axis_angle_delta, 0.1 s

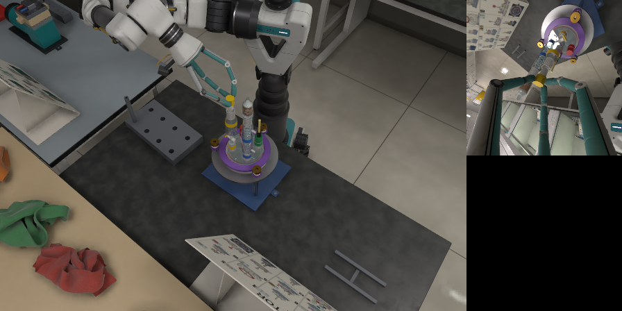R 450 -40 394, 3 68 -73, -100 1 -4, 17, tips 0 -28 202, 9 3 199, -7 3 199. Base. Camera 1116 190 1130, -54 -18 -82, -29 96 -2

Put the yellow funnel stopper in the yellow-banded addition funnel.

position: 0.0 0.0 -0.9; rotation: 0.97 0.19 -0.13 0.2; gripper: 0.2; thumb: 0.0 0.9 -0.2; index: 0.0 -0.4 -0.1; middle: 0.1 -0.8 -0.2
